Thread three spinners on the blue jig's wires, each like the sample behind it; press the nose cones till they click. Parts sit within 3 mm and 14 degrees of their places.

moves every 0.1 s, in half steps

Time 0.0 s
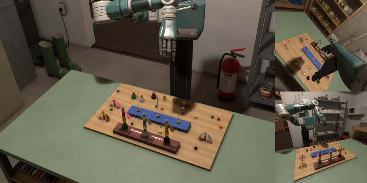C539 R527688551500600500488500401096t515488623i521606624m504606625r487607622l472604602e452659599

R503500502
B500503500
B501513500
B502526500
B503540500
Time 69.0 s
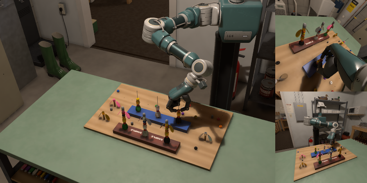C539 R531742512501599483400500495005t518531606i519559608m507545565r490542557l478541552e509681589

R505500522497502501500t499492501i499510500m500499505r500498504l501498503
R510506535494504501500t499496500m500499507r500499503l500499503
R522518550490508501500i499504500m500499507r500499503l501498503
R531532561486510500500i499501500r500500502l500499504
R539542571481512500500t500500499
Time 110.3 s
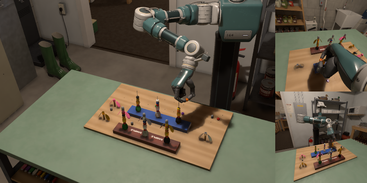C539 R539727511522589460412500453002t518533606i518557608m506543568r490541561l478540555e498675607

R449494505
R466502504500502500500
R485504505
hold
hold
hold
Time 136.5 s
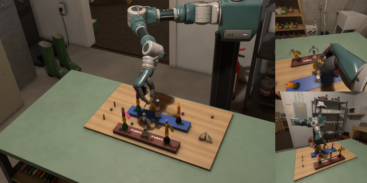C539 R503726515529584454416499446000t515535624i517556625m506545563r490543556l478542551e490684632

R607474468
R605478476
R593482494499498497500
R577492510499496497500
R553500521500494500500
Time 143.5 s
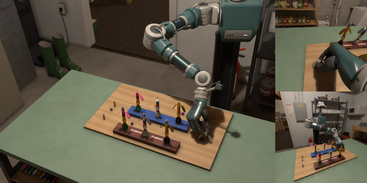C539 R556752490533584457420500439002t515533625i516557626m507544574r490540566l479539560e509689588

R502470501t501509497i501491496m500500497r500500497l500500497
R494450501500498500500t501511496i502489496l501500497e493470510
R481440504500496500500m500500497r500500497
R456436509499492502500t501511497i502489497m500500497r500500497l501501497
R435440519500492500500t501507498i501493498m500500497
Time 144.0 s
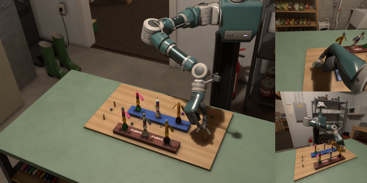C539 R552740490534584458422500437001t515534624i516556625m507544570r490540562l479539556e506683592

R418446530500492500500t500504499i500496499m500500497r500500497l500500498
R413450541500494500500m500500497r500501498l500501498
R412456550500496500500l500501499
R413460555t501505499m500500499e461496585
R414466558500498500500e465498590
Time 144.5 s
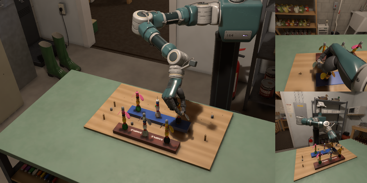C539 R532729499536584459425500434001t515534624i516556626m507544566r490541559l479540553e495680612

R413470560
R416476562500500500500
R422478564500502500500
R442482567500504500500
R466488566500504500500
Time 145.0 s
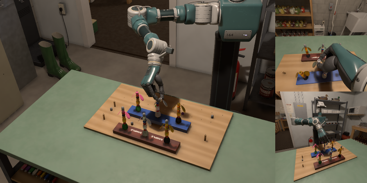C539 R510722516536584459424500434001t515534624i516556626m507544566r490541559l479541553e490684634

R489498553500504500500
R501504534
R506504516500502500500
hold
hold
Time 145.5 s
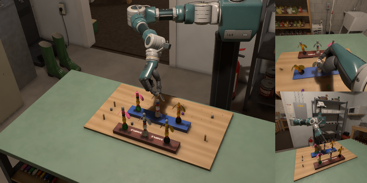C539 R508722524535584458423500436001t515534624i516556626m507544566r490541559l479541553e489687641

hold
R502500504502508501500
R502502504502514501500
R504502505500518500500
R502502504499518502500
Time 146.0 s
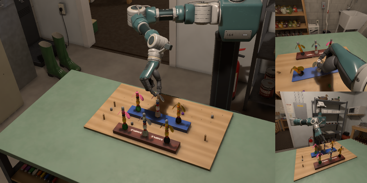C539 R508723524531584455417500444001t515534624i516556626m507544566r490541559l479541553e489686640

R502504504499512502500
R502510504
R502516504
R502516501
R502516501
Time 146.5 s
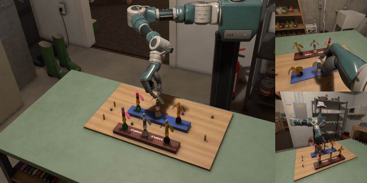C539 R508726524529584454415500447001t515534624i516556626m507544566r490541559l479541553e489687640

R503514502
R503510502
hold
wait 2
R502500501t500503499i500498499
Rt500501500i500499500
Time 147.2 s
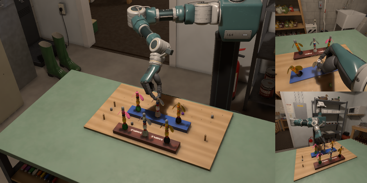C539 R508728524529584454415500447001t515534624i516556626m507544566r490541559l479541553e489687640

R503502502t500499500i500501500
Rt500498500i500502500
R503498502t500497500i500502500
R502494501t500497500i499503500
R502488501t500492500i499510500m500500502r500500502l500500502
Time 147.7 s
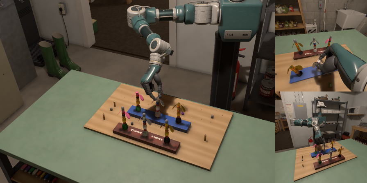C539 R508728524529584454415500447006t515530624i516559626m507544566r490541559l479541553e489687640

R499482504500502500500t500494500m500498504r500500503
R491482511502506501500t500497500m500499504r500500504
R479486517505512503500m500499504l500500502
R466494516510518507500
R459500504514524507500m499500502r500500502l500500502
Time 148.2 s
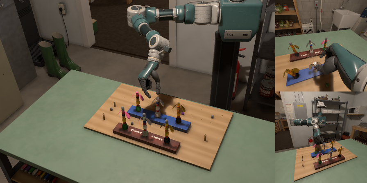C539 R505725527525585454412500452015t515525624i515568626m507543571r490541564l478540556e489687640

R457506486519528508500m499500502l500500502e506474451
R461510472521532509500m500501502e510472427
R467512466521532509500r500500501l500499501e514474421
R474520466523532505500m500501501e519478417
R474522471523532505500l501499501
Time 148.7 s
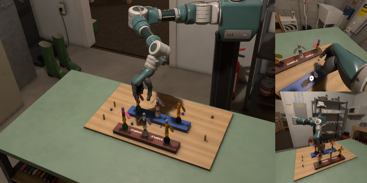C539 R493729521508594467402500478015t515526624i515569626m506543574r490541566l478540559e492681624

R475528476523532505500
R473536482522532503500
R474540485523532501500
R471544490522534500500
R471548493522534500500
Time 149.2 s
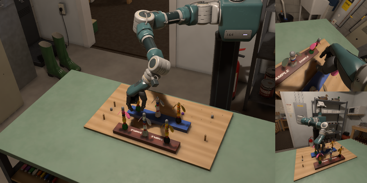C539 R486738517500599484400501504015t515526624i515569626m506544574r491541566l479539559e499679604

R471550500518534498500
R478548505516532498500
R483542511511530498500
R491536511508526498500
R493532510504518501500
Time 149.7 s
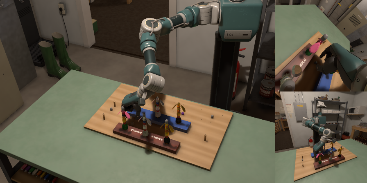C539 R479751518500600499406500534015t515526624i515569626m506544574r491541566l479539559e506684592

R497528508502510501500
R499516504500504500500
R502504504500502500500
R503498502
hold
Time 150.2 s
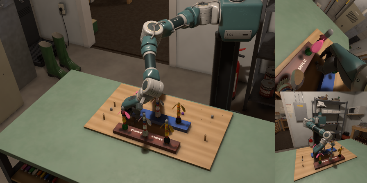C539 R478755519500600500408500538015t515526624i515569626m506544574r491541566l479539559e507686591

R502500501t500503500i500496500
R502510501t500505500i500494500
R503522502t500505500i500494500
R503522502t500505500i500493500
R503514502t500504500i501493500
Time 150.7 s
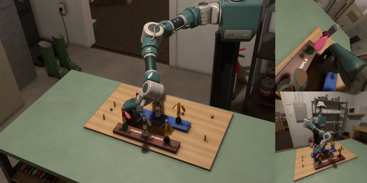C539 R479759518500600500408500538007t515531624i515562626m506544574r491541566l479539559e507688590

R502504501t500504500i501493500
Rt500504500i501493500
Rt500501499i500496499
Rt501506498i501492497m500500499r500500499
Rt501512496i502487494m500500497r500500497l500500497
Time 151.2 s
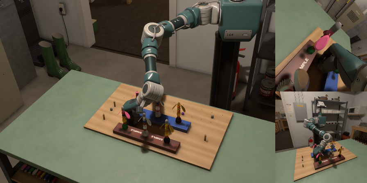C539 R478759518500600500408500538002t515532625i516556627m506544574r491541566l479539559e507688590

R503498502t502518494i502488494
R504486501m500500497r499500497
R506470499500498500500t502518495i503485495m500500497r499500497l501500498
R514452493500496500500t502516495i503483494m500500497l501501498
R527440489500492500500t502515496m500500497r500500497l501501498
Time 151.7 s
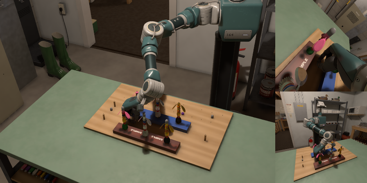C539 R479754518500600500407500537000t515536624i517557627m506544569r490540561l479540555e507686590

R547428490500490500500m500500497l500500498
R562420500500490500500m500500497r500501497l500500498
R569414507500492500500
R567414511500492500500m500500497r500501498l500501498
R567418511500492500500e504458505
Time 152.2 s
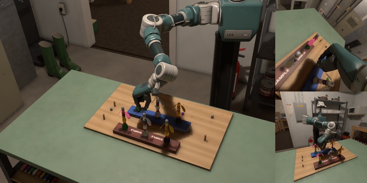C539 R492737517499600500405500530000t515535624i516556626m506544566r490541558l479540553e507677592

R563424513501492498500
R561438521501492498500m500501499r500501499l500501499
R552458530500492500500e496470517
R540482531500494500500e495474518
R526494526500496500500
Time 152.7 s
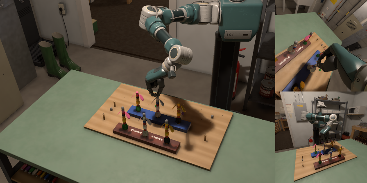C539 R506722522499600499403499523001t515535624i516556626m506545563r490542556l478542551e506668596

R515500514
R506500506
hold
hold
R503502502
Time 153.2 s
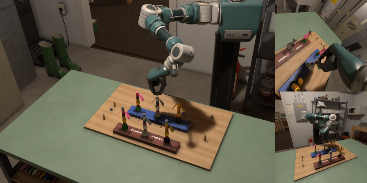C539 R508722524500600500402500522001t515535624i516556626m506545563r490542556l478542551e506668597

R503504502
R502508501
R502510501
R502510501
R503508502
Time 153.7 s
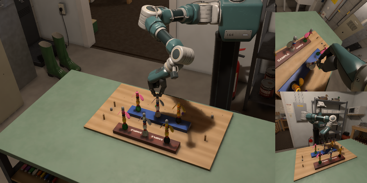C539 R508724524500600500402500522001t515535624i516556626m506545563r490542556l478542551e506669597

hold
hold
hold
R502500501t501508498i501491497
R502502501t500499500i500499500
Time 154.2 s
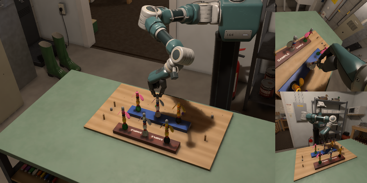C539 R508725524500600500402500522001t515534625i516556626m506545563r490542556l478542551e506669597

Ri500501500
R502498504t500499500i500502500
R502496504t500498500i500502500
R504494505500498500500t500498500i500503500
R504490505497496501500t500492500i499509499m500498503r500499502l500499503
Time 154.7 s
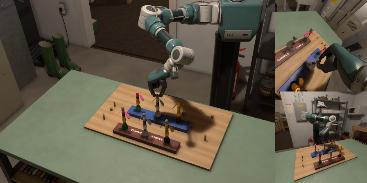C539 R509725524500600500402500521006t514531625i516559626m506545563r490542556l478542551e505669597

R502484504494492501500t500495500i499508499m500499503r500498506
R501482498489488502500t500498499i499505499m500499507l501498506
R502486497484486502500m500500506
R501490498479484503500t501501500m500500504r500500502l500500503
R501492498473484504500m500500502r500500502l500500502
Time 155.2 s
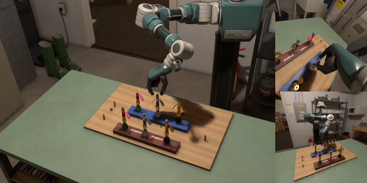C539 R508721523499599487400500510012t515528624i515566625m506543571r490540563l478540557e502669602

R501494498470482502500m500500502r500500502l500500502
R504498498468482501500m500500502r500500502
R503500499471482500500m500500502r500500502
R503502499471484500500m500500502
R504504501477484499500
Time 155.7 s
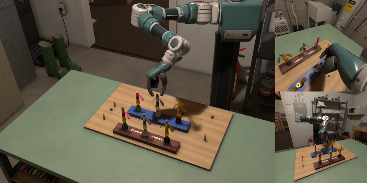C539 R509721521502592462400500495011t515528625i515566625m507543573r490540566l478540559e496673614

R503504502481486500500
R503504502488488500500
R504508501491492499500
R513518492
R520526484498498499500
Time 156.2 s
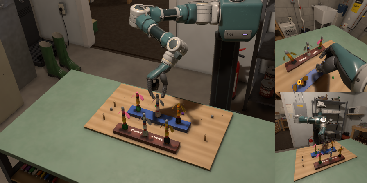C539 R510724520506589455401500487011t515528625i515566625m507543574r490540566l478540559e493677619

R522524485
R514518493
R509514501
R507516504
R507520504
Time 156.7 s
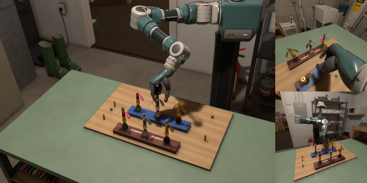C539 R512728518506589454401500487012t515528625i515566625m506543573r490540566l478540559e494677616

R509528504m500501501
R509534504e503504492
R511536505e503504492
Rm500500503e501508496
hold
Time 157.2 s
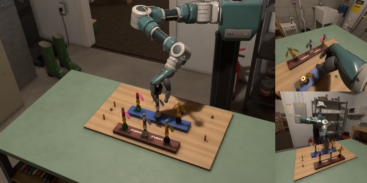C539 R513728518505589454401498486013t515528625i515566625m506546571r490540566l478540559e495677615

R504524505
R502512504m500498503
R498498503
R498486503m500497504
R491482511m500497504
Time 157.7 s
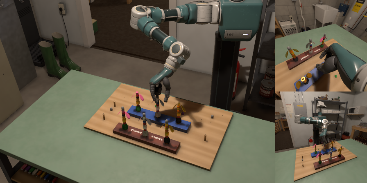C539 R512727518506589456401500486011t515528625i515566625m506543575r490540566l478540559e494677615

R485480519m500499502
R482488527m500500499
R487494527m500501499
R493500522m500501499
R499500516m500501499
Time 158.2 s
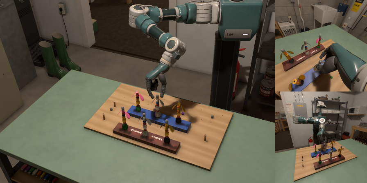C539 R508725524506589455401500487011t515528625i515566625m506543575r490540566l478540559e492678622

R502500511
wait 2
R502498501
Rt500503500i500498500
R502500501t500506500i501495500
hold
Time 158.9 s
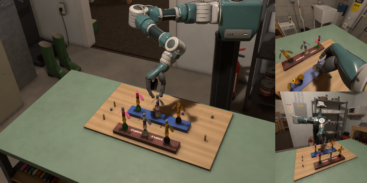C539 R508726524506589455401500487006t515532625i516563625m506544574r490540566l478540559e492678623

R503502502t499505500i500495500
Rt500501500i500495500
Ri500495500
Rt500499499i501495500
Rt500504499i500498499
Rt500510497i501494497m500500498r500500499l501500499
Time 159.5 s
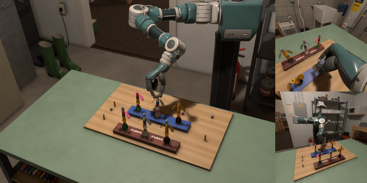C539 R508726524506589455401500487002t515533624i516557625m506544574r490540566l478540559e492679623

Rt501515496i502489496m500500497r500500497l501500497
Rt501516495i502487495m500500497
R502496501m500500497r500500497
R502494501t501509497i501491497m500500497r500500497l500500498
R502492501t502506499i501495499m500500497l500500498
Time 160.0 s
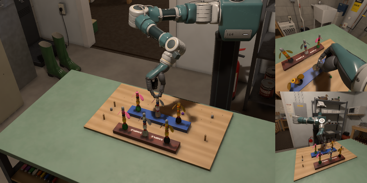C539 R508726524506589455401500487001t514535624i516557625m506544570r490540561l479540555e492679623

R502490501t502507498i501494498m500500497r500500497l500500498
Rt502509497i501492497m500500497r500500497l500501498
Rt502511497i502491497m500500497l500501498
Rt502512496i501490496m500500497r500501498l500501498
Rt503514496i502489496m500500497l500501498
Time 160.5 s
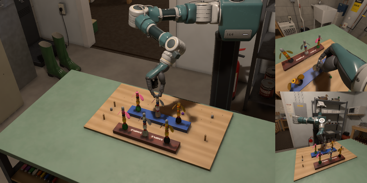C539 R508725524506589455401500487001t514534624i516556625m507544565r491540558l479541552e492678623

Rt502511497i501491497
R503498502t501504499i501497499m500500501l500500501
R503500502t500499500i500501500r500499501
R502502501t500498500i500501500
Rt500498500i500502500
R502500504t501498500i500502500
R502498508t501495500i500506500m500500502r500500501l500499501
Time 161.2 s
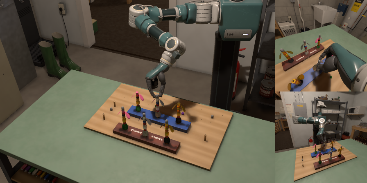C539 R508725524506589455401500487005t514532625i516559625m507544566r491540558l478541553e492678623

R495498518502500501500t501493500i499509500m500501503r500500503l501498503
R486500532502502501500m500501504r500500503
R476508547502504501500t500497500m500501503l501499503
R468518560504506501500r500500502l500500502
R456530567507508500500m500500502l500500502
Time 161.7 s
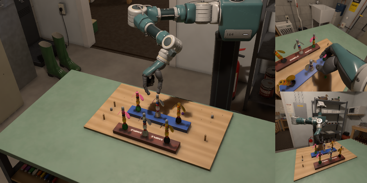C539 R504727533505590456401500489016t515525625i515568625m507545570r491540562l479539557e490682632

R443536568509508501500r500500502l500500502
R431540558509506501500r499500502
R423540545511502502500m499500501l500500502
R415540528511500502500r500500502
R412542514511498502500m500499501
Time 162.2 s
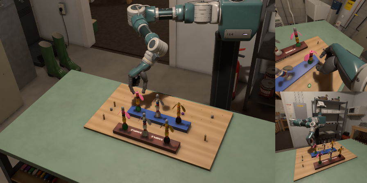C539 R485737546502593464400500493017t515525625i515568625m506545572r490540565l479539559e489688646

R411544504512498500500m500499501r500501501
R411544497511496502500
R413542493509494501500m500500501
R418540494508494503500m500500501
R430534494506496502500
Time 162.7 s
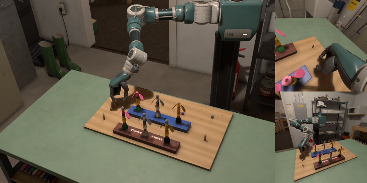C539 R463749546504596473401500489016t515525625i515568625m506544573r490540566l479539560e489689645

R443528496503496502500
R461522498
R476516501
R492510502
hold
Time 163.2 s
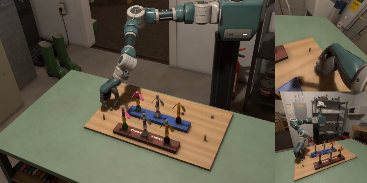C539 R453755545503597474401500487016t515525625i515568625m506544574r490540566l479539560e489689642

R502498501
hold
R502498501t500504500i499498500e500512500
R503510502t500506500i500495500
R503522502t500506500
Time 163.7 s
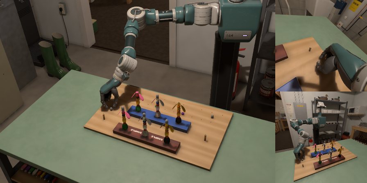C539 R453756545503597474401500487012t515528625i515567625m506544574r490540566l479539560e489690642

R503520502t500505500i500495500
R503514502t500505500i500495500
Rt500505500i500495500
Rt500505500i501495500
R502500501t500506500i501495500
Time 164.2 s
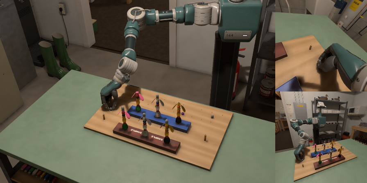C539 R453759545503597474401500487002t515535625i516559626m506544574r490540566l479539560e489691641

Rt500504499i500497499
Rt501509497i501492497m500499499r500500499l500500498
R502498501t501514494i502487495m500500497r500500497l501500497
R502488501t502516494i503487495
R507472500t501513495i502489496m500500497r500500497l501501497
